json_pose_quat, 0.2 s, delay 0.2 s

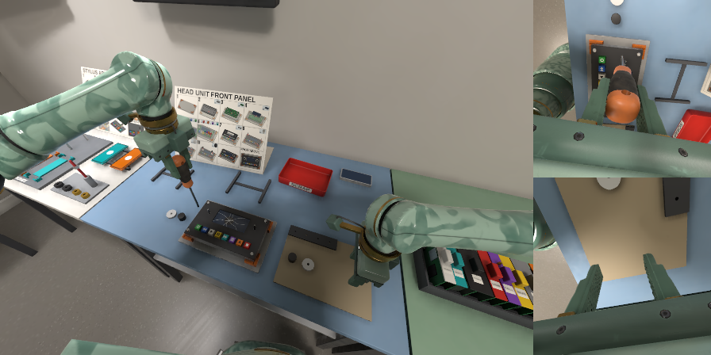R 317 -185 96, -1 -1 -100, 97 -25 -1, 52. L 466 256 241, 0 0 -100, 93 -38 0, 31. Base. Camera 140 8 573, 69 7 -72, 10 -100 0
{"right": {"position": [0.317, -0.185, 0.096], "rotation": [0.000, -0.791, -0.612, 0.005], "gripper": 0.052}, "left": {"position": [0.466, 0.256, 0.241], "rotation": [0.000, 0.830, 0.558, -0.001], "gripper": 0.031}, "base": [0.000, 0.000, 0.000]}

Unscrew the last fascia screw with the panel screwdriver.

{"right": {"rotation": [0.001, -0.791, -0.612, 0.004]}, "left": {"position": [0.487, 0.251, 0.241], "rotation": [0.001, 0.990, 0.140, 0.001], "gripper": 0.000}}
